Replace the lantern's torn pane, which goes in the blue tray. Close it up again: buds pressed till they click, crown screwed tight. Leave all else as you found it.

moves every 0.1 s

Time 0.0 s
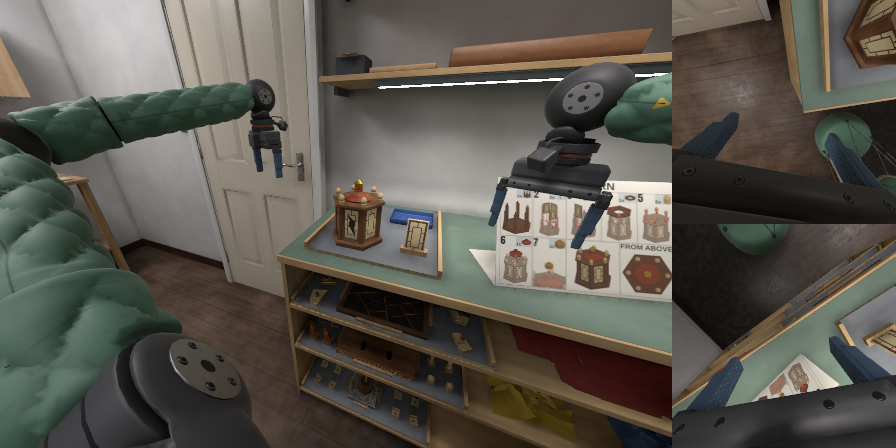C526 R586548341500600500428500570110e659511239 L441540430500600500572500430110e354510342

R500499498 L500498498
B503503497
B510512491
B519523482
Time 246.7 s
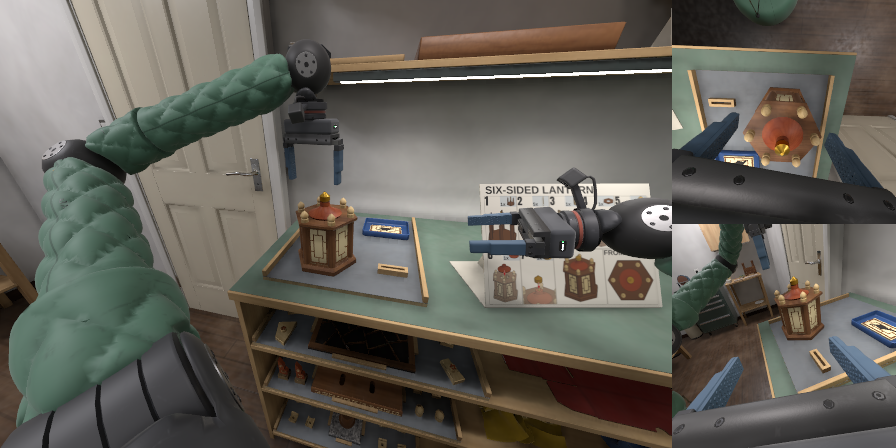C526 R561549345413526542544500590110e674565219 L483532376501600501408500539109e366522362

L491491462499489501500e490482483
L494494476499493501500e494484487
L498497489e498492495
hold
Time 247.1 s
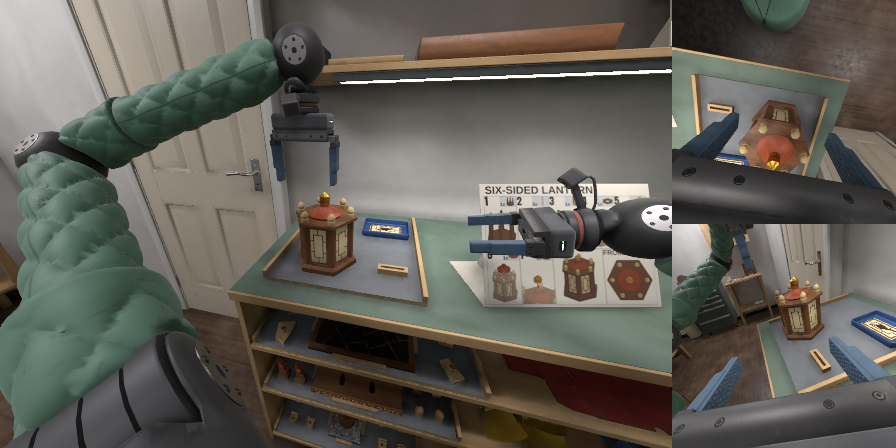C526 R561549346413526542544500590110e674565220 L480529366500600501404500528109e362517358

hold
hold
hold
hold
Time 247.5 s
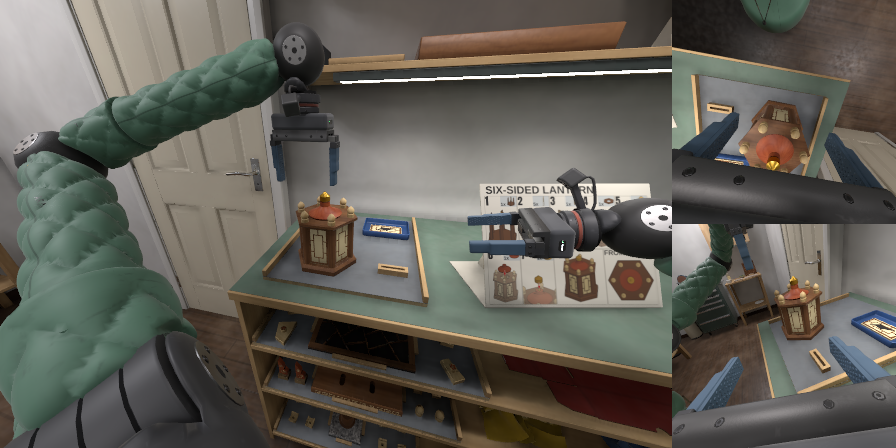C526 R561549345413526542544500590110e674565219 L480530366500600500404500528109e362517357

hold
L500499498
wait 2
L500498498
hold
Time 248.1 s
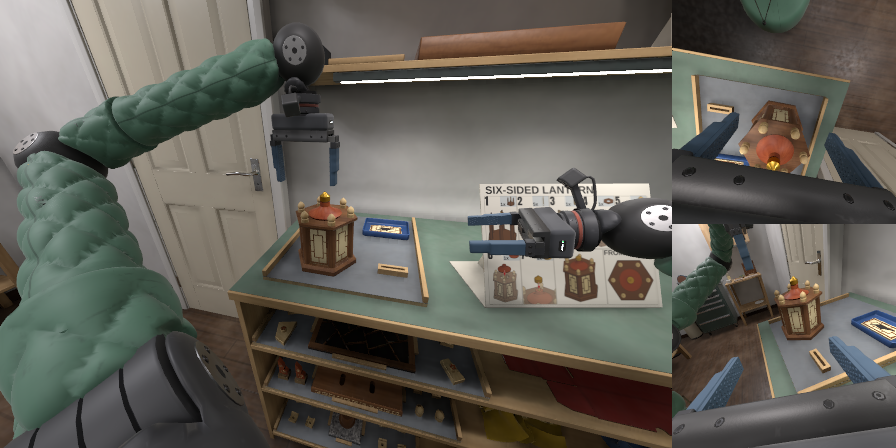C526 R561549345413526542544500590110e674565219 L481530365500600500404500528109e362517357

hold
hold
hold
hold
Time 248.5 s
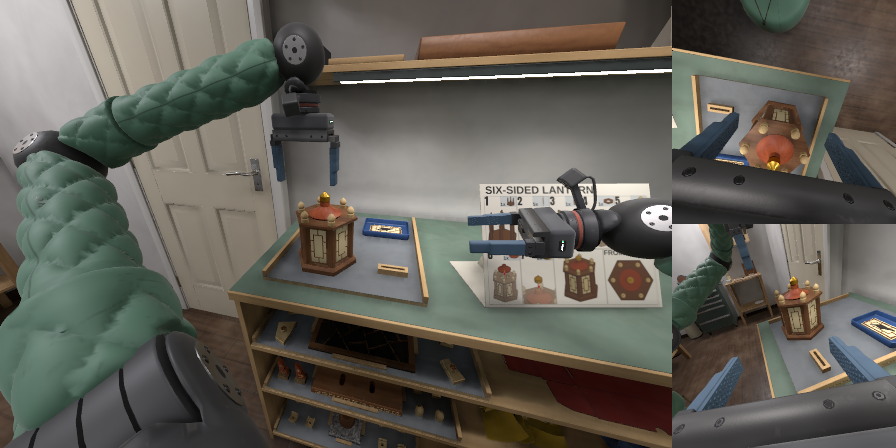C526 R561549345413526542544500590110e674565219 L481530365500600500404500528109e362517357

hold
hold
hold
hold
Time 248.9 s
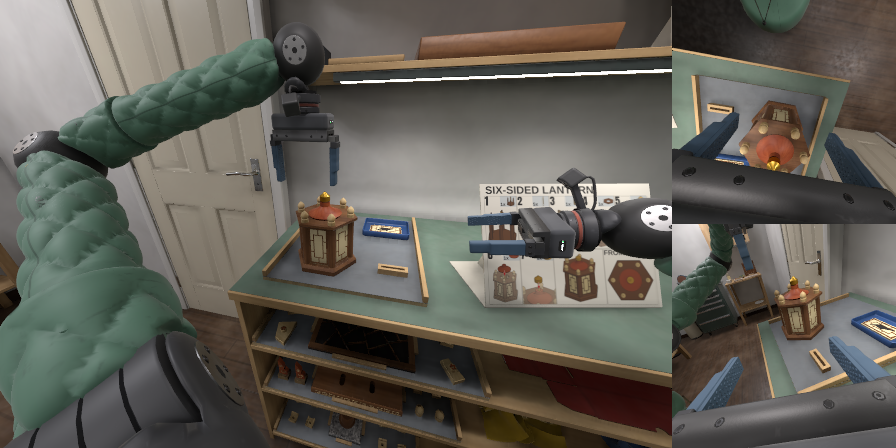C526 R561549345413526542544500590110e674565219 L481530365500600500404500528109e362517357

done
